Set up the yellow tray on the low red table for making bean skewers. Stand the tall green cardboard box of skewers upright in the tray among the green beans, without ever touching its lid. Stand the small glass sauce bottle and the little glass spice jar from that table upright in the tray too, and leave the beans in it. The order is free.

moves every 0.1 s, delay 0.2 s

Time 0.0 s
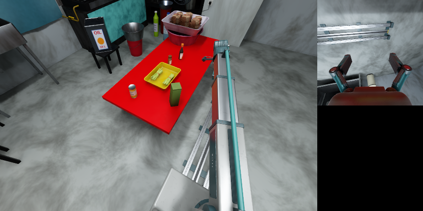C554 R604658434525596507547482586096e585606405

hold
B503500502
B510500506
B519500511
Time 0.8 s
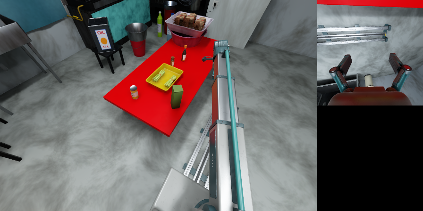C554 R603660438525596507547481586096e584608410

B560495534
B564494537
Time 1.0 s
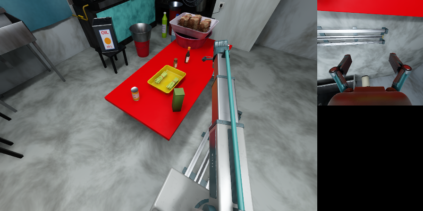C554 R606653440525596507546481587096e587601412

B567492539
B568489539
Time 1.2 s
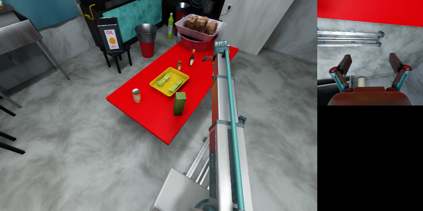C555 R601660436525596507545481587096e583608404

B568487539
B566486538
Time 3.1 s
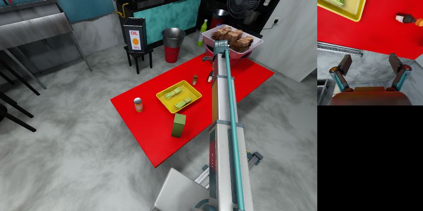C553 R607656439525597507548481586094e588604410

R492521529515513506500
R492521529516514507500
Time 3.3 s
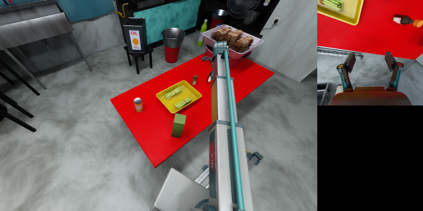C553 R607659442524596511551478583076e588606411

R492522529516515508500
R493523529515516509500
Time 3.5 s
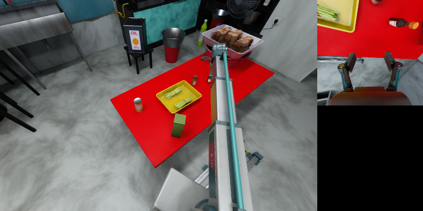C553 R605662447522596517558473577076e588609412

R492523529513516510500
R492525529512515511500
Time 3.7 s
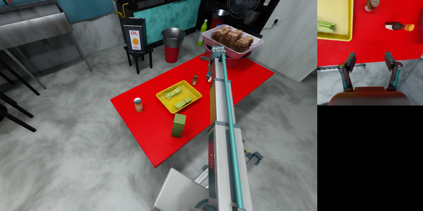C553 R604666451520595524565469569076e588613413

R491525529510514513500
R491524529509512514500
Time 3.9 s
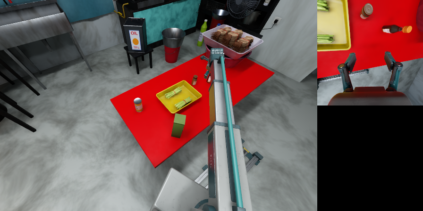C553 R603670456517594530573468560076e588617415

R491524528508510516500
R491524526507507516500
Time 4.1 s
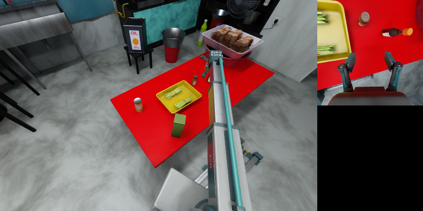C553 R601674461513593535580469551076e589621417

R490523525506505517500
R490524524506504517500
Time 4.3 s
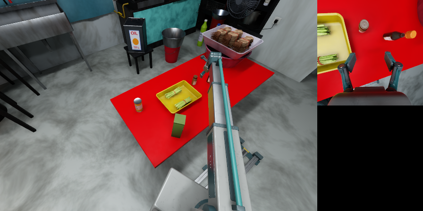C553 R600678466508592538586474545076e590625420

R490524524505503517500
R491524522505502516500
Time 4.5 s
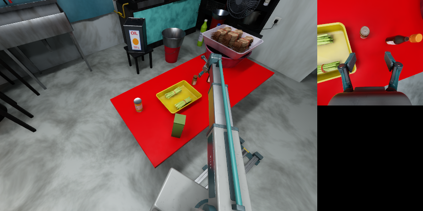C553 R598682470500591542589481541076e593629422

R492522518504502513500
R494518514504502510500
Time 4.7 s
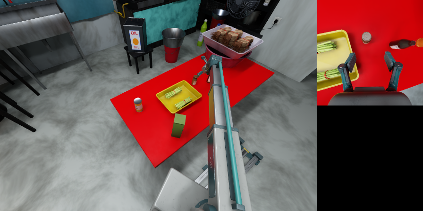C553 R597686474492589545592489538076e595634425

R496511508502501506500
hold
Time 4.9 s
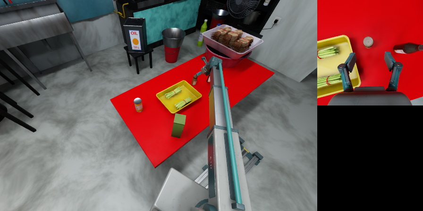C553 R595690478485587547593496537076e598638427

hold
hold
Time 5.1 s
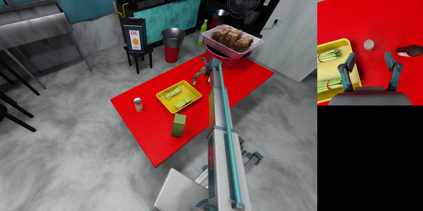C553 R594692480482586549593499536076e599641428

R498509504
R496518509
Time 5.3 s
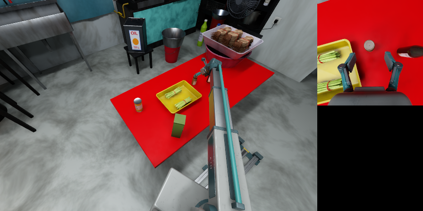C553 R594693480481585549593500536076e599642428

R493531516
R491538520
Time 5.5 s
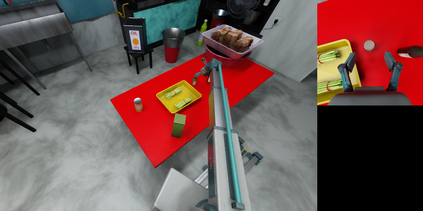C553 R594694480481585549593500536076e599642428

R490540521
R491537520
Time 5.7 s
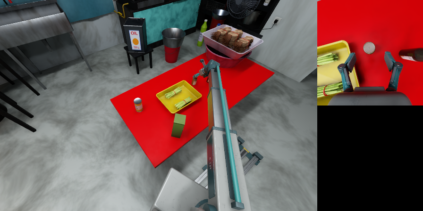C553 R593699483481585548593500536076e598646431

R493529517
R495523513500500500460
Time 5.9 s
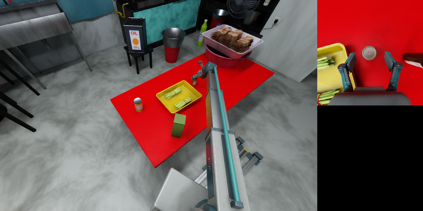C553 R591706487481585548593500536076e597652434

R497515508500500500460
R498508504500500500460
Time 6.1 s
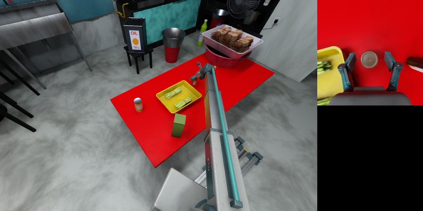C553 R590711490481585548593500536076e596657437

R499504502500500500463
hold
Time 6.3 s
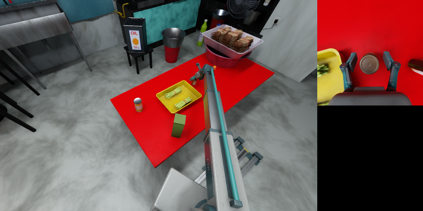C553 R589714491481585548593500536065e595660439

hold
hold
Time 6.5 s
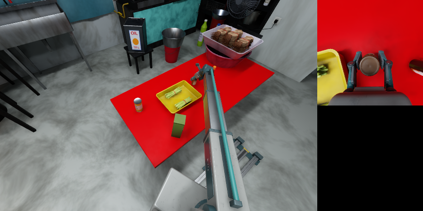C553 R589714491481585548593500536041e595661440

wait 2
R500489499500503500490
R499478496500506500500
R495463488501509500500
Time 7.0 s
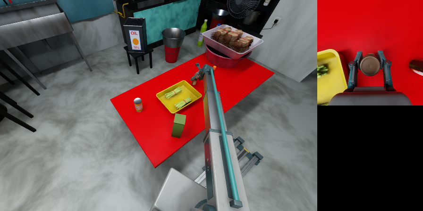C553 R589714491481585548593500536041e595661440

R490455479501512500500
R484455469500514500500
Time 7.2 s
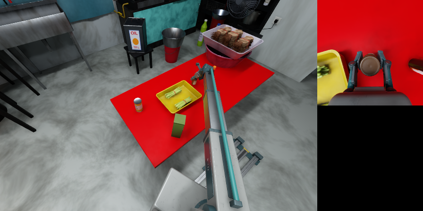C554 R589712491482585549594500534041e594658439

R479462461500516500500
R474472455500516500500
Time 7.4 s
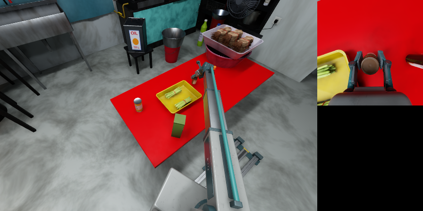C553 R588704488485585550596500528041e591652435

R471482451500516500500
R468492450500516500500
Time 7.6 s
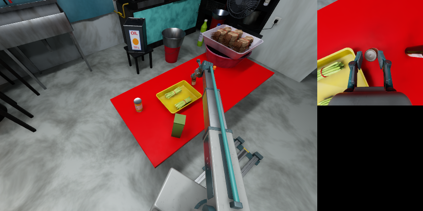C553 R585697482490585551598500519041e586646429

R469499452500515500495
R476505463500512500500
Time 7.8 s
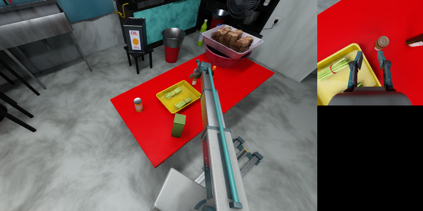C553 R580694474495585552599500510038e579642420

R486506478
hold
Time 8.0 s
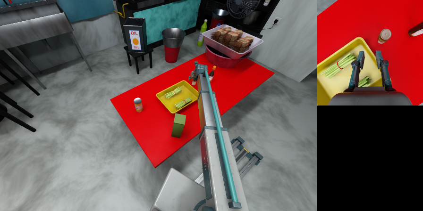C553 R575693466500585552600500501031e572642411

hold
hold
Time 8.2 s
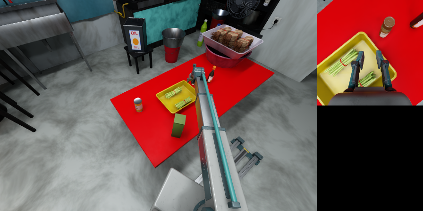C553 R572694461503585553600500495033e568643406

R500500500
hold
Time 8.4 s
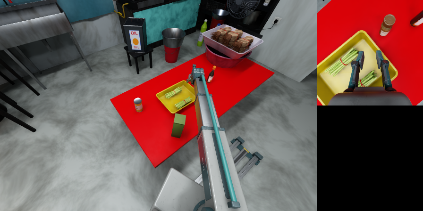C553 R571694460503585552600500495033e567643406

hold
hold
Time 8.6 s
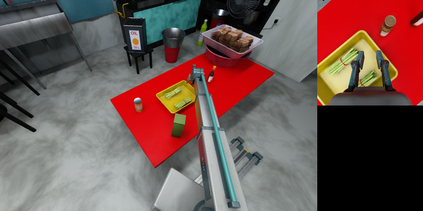C553 R571695460503585552600500495033e567643406

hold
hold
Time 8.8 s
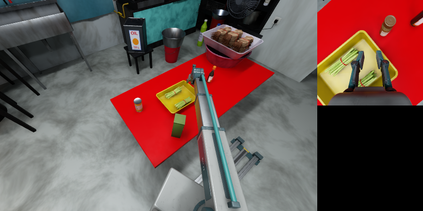C553 R571694460503585552600500495033e567643406

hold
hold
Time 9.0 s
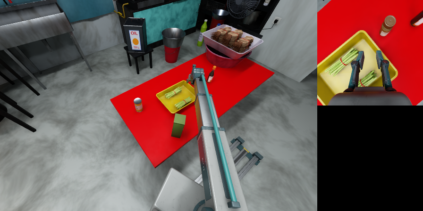C553 R571694460503585552600500495033e567643406

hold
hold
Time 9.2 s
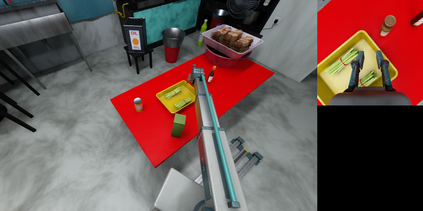C553 R571694460503585552600500495033e567643406

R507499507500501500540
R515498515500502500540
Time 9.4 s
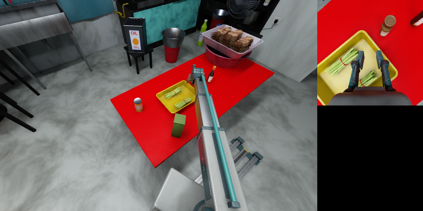C553 R571694460503585552600500495033e567643406

R526497525500504500540
R533497531500505500538
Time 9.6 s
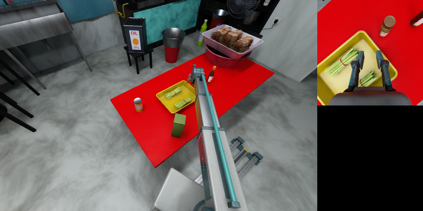C553 R572694461503585552600500494034e568643406

R536495534500506500500
R535495534500506500500
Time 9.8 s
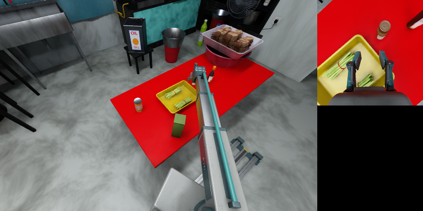C553 R576694466504585552600500492056e570643410

R527499529500505500500
R518504522500504500500
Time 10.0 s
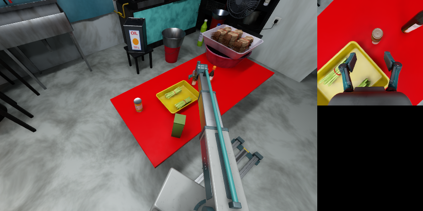C553 R583693471506585552599500489076e575642416

R510505513
hold
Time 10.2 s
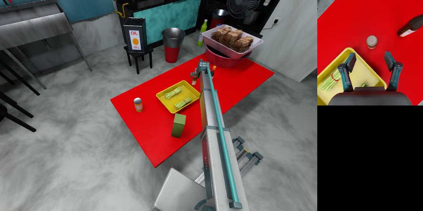C553 R587693476507585552599500486076e579642421

R501501502
hold
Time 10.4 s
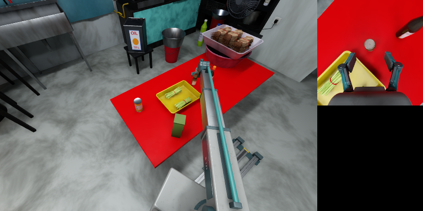C553 R589694478508585551599500485076e580643424

hold
R501512507
R502524515
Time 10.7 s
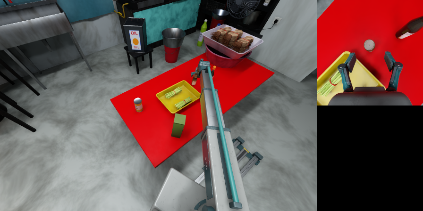C553 R589694479508585552599500484076e581643425

R504538524
R504545527
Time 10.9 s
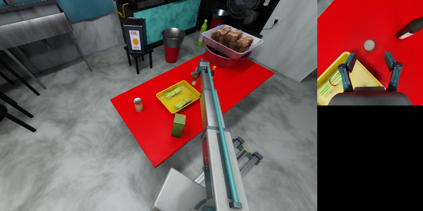C553 R589696480508585552599500485076e581643425

R504541525
R503533520500500500460
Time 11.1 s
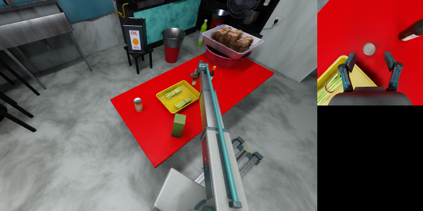C553 R590702484508585551599500485076e581648429

R502521512500500500460
R501510506500500500460
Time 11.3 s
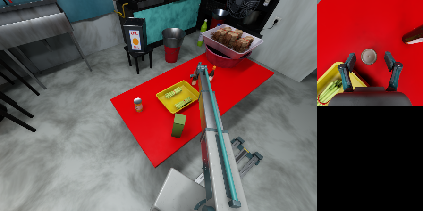C553 R590709488508585551599500485076e582655433

R500504502500500500460
R500501500500500500468
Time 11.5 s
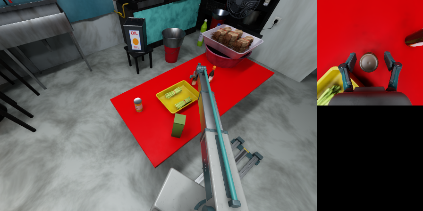C553 R591713490508585552599500485070e582659436

R500501500
hold
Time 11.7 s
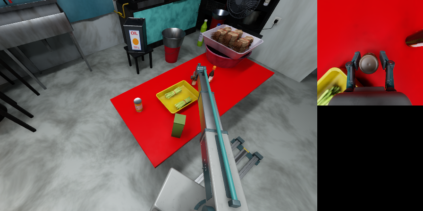C553 R591713490508585552599500485045e583660437

hold
hold
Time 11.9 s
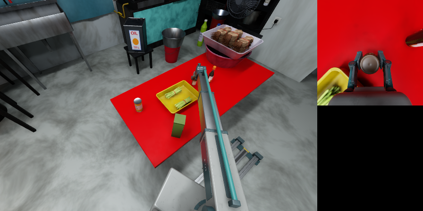C553 R591713490508585552599500485041e582660437

hold
R499490498
R498478495500499500500
R494463488
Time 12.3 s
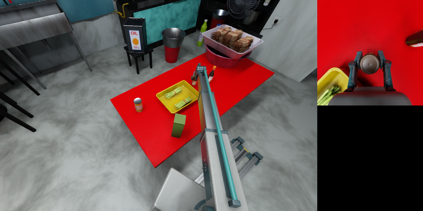C553 R591713490508585552599500485041e583660437

R490455479500498500500
R484455469500498500500
